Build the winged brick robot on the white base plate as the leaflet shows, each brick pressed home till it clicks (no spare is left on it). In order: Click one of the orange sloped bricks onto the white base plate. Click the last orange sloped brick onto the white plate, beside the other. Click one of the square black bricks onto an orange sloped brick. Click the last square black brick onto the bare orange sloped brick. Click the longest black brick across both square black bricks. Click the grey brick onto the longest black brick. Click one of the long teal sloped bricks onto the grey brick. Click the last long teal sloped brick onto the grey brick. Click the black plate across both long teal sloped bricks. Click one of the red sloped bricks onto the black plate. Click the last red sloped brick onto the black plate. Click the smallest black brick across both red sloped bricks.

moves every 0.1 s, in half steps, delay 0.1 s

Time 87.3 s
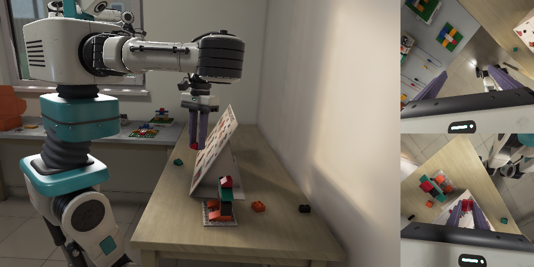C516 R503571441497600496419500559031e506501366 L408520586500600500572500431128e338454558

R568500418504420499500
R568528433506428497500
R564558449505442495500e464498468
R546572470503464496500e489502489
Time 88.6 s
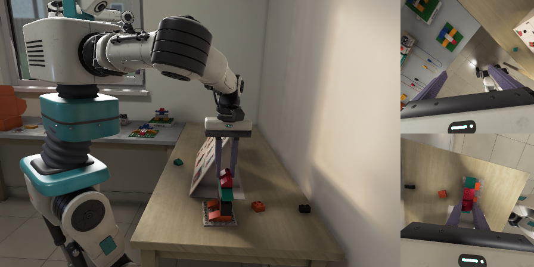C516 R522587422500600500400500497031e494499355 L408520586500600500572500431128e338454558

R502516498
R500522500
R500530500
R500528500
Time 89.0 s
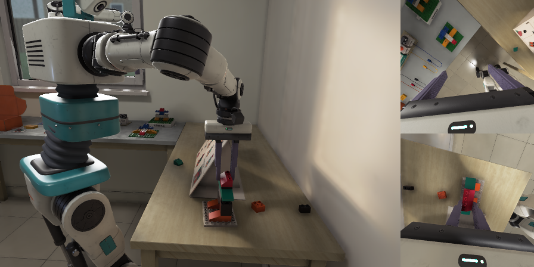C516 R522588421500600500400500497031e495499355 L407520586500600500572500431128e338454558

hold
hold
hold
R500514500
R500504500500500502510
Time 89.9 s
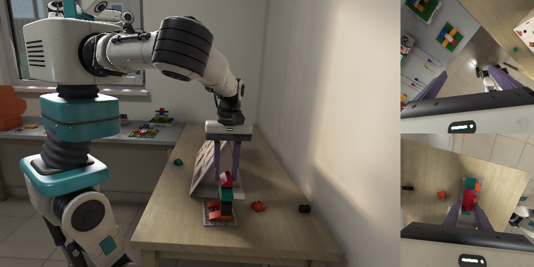C516 R522589422500600500400500497041e495499355 L408520586500600500572500431128e338454558

R498478500
R504460501
R527452503500498500500
R553456501500492500500
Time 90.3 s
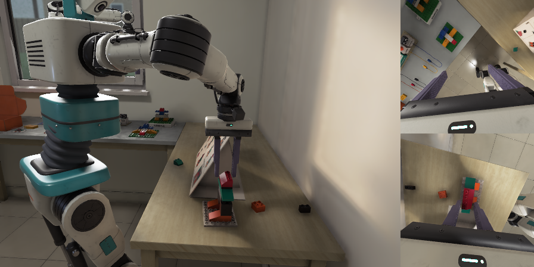C516 R523583422500600500400500496040e494499355 L408520586500600500572500431128e338454558

R581482503500466498500
R600512505499438494497
R606530506497424492500
R606536506497422492500
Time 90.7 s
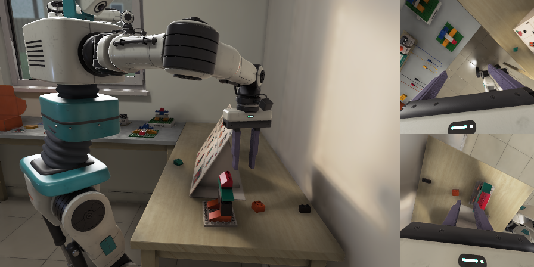C516 R541581422501600500406501465040e502501362 L408520586500600500572500431128e338454558

R603538505497424492500
R603542503497424492500
R601546503497422490500
R601550501495422491500
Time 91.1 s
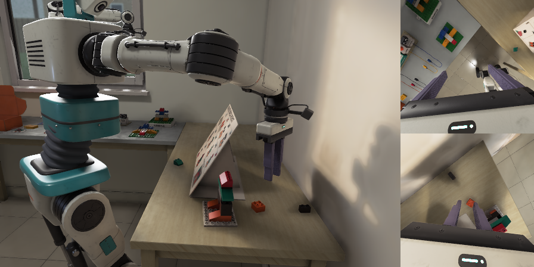C516 R564589423505600500441503419037e510504373 L408520586500600500572500431128e338454558

R597554499493424491500e537520564
R591560500493426491500e531522567
R569562501495442491500
R542562499495460495500
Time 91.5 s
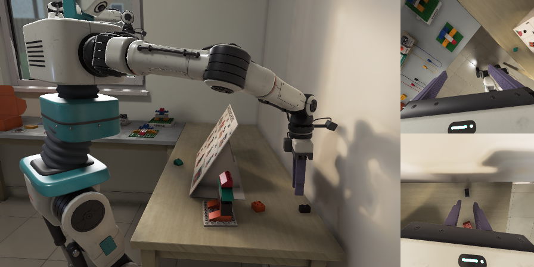C516 R584601424510599501492502400037e517509387 L408520586500600500572500431128e338454558

R520540497497480496500
hold
hold
hold
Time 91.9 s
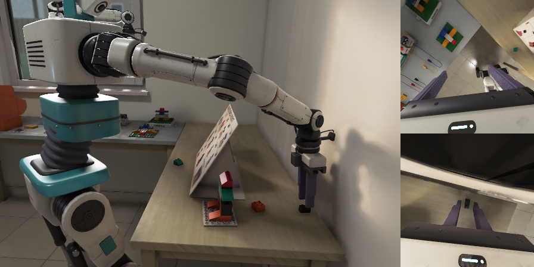C516 R587608423512599501505500400037e518512390 L408520586500600500572500431128e338454558

R502514500
R502526500
R500528500
R500522500500500500463
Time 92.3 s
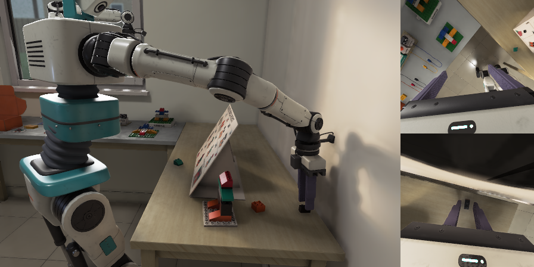C516 R588611423512599501505500400037e518514392 L408520586500600500572500431128e338454558

R500512502
R500506500
hold
hold
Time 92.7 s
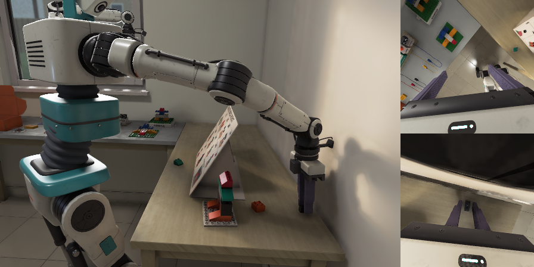C516 R587614423512599501505500400015e519515392 L408520586500600500572500431128e338454558

R500500500
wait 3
R494472501500510500500
R484444498500524502500
R455430494501544504500
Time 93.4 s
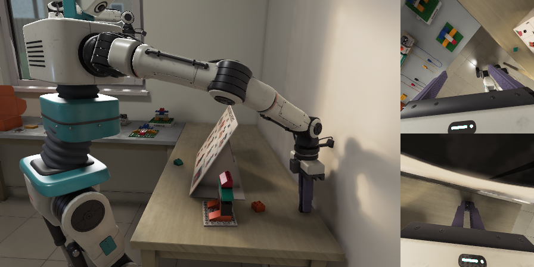C516 R587610423512599500499500400015e518512389 L408520586500600500572500431128e338454558

R426426492503564504500
R408430490503574504500
R398438489501576506500
R392446490499576506500
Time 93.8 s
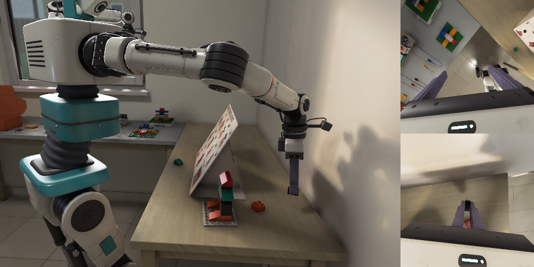C516 R570594422510599496454501411015e511504373 L408520586500600500572500431128e338454558

R390448488499576504500
R388450489498576502500
R388452489498576502500
R390460488498574502500
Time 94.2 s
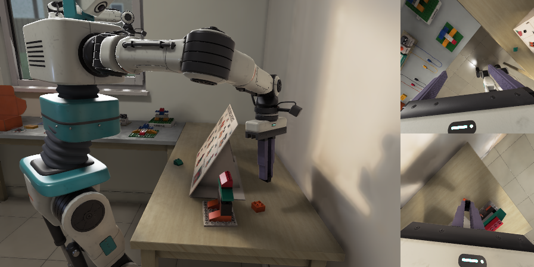C516 R546583419506599491413501451015e502501362 L408520586500600500572500431128e338454558

R396468489496570501500
R416490493496552501500
R441510496498530502500
R469514496499514504500
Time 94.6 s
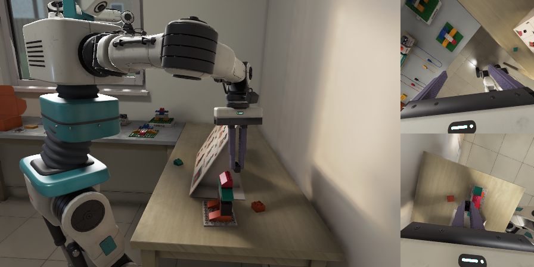C516 R527578417502599488400501492015e496499357 L408520586500600500572500431128e338454558

R490506499500504502500
hold
hold
hold
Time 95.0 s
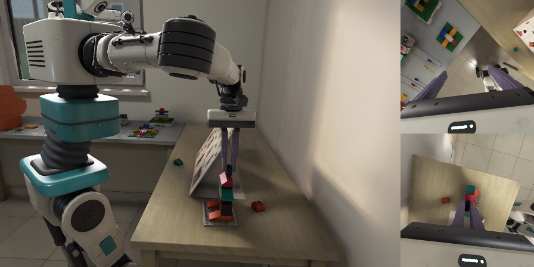C516 R524580417501599488400500496015e496499357 L408520586500600500572500431128e338454558

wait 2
R502504500
R502510498500502500500
R502514498
R500516500
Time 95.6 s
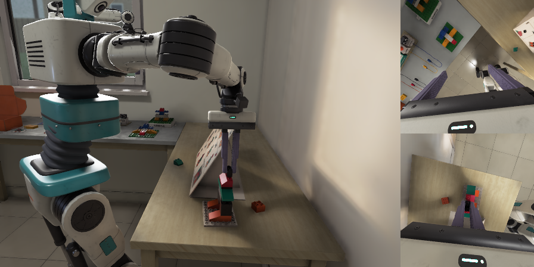C516 R524581417500599488400500497015e496499357 L408520586500600500572500431128e338454558

R500522500
R500526500
R500528498
hold
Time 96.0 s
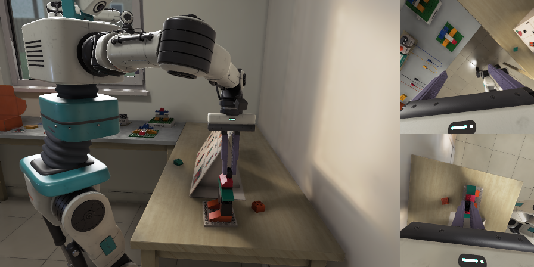C516 R524582417501599488400501497015e497499357 L407520586500600500572500431128e338454558

hold
hold
R500514500
R500504500500500502510
R500502500500500502509
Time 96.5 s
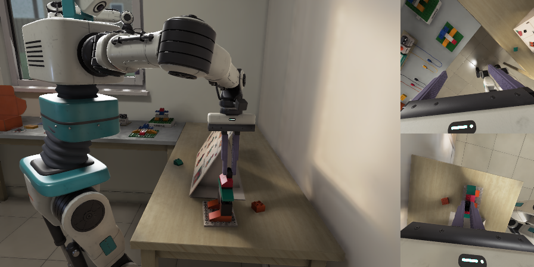C516 R524582417501599487400500497015e497499357 L408520586500600500572500431128e338454558

hold
hold
hold
hold
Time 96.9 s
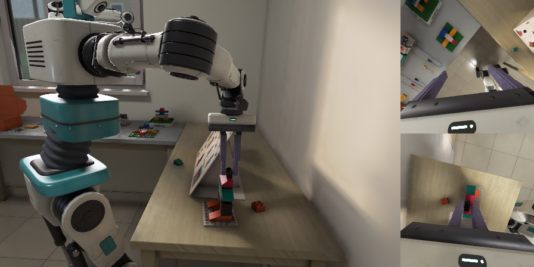C516 R524582417500599488400500497024e497499357 L408520586500600500572500431128e338454557

R500496500
R500478500500498500500
R497460496500496500540e489506489 Le500498500
R481452478504490501540
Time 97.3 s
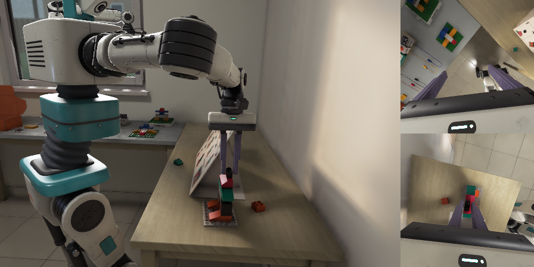C516 R525579417500599488400500496024e496500356 L408520586500600500572500431128e338454557

R464454456506482503540
R449468434506476503540
R442482427508476501534
R439492423508476503500e368494447
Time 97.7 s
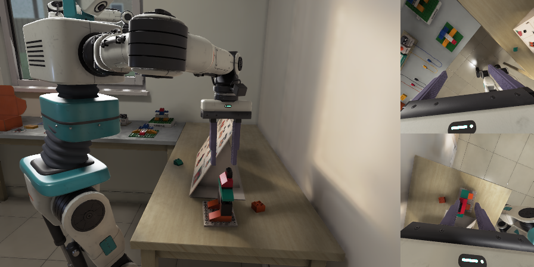C516 R516571406500600493402499482064e475498344 L408520586500600500572500431128e338454557

R441498423508476503500e362502460
R447502432508478501500e374504478
R457502447504482501500e402496489
R476502469502490502500e449498499
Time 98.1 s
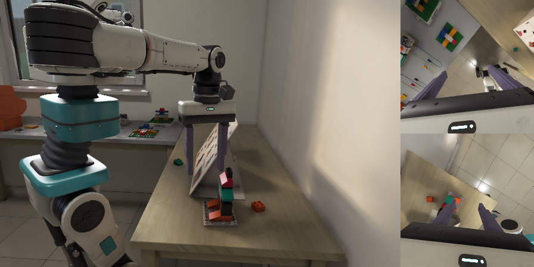C516 R504570391501600500406501466070e448498338 L408520586500600500572500431128e338454557

hold
hold
hold
hold
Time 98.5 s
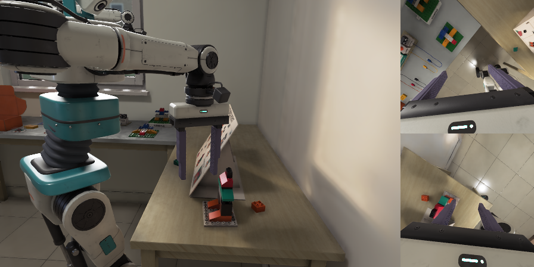C516 R502570388500600500407500463070e446498338 L408520586500600500572500431128e338453558

hold
hold
hold
hold
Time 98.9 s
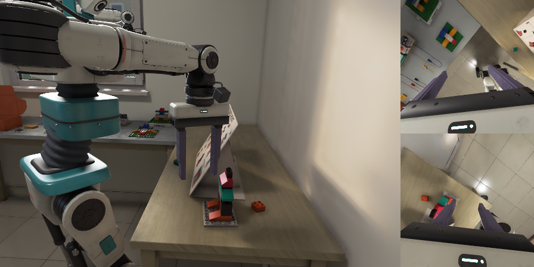C516 R502570388500600500407500463070e446498338 L408520586500600500572500431128e338453558

hold
hold
hold
hold
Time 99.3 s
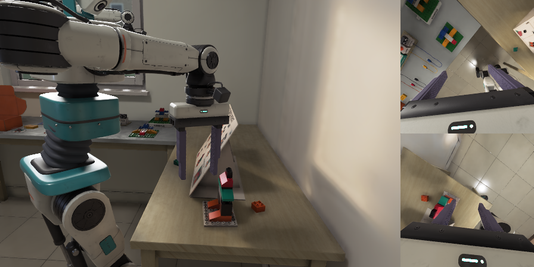C516 R502570388500600500407500463070e446498338 L408520586500600500572500431128e338453558

done
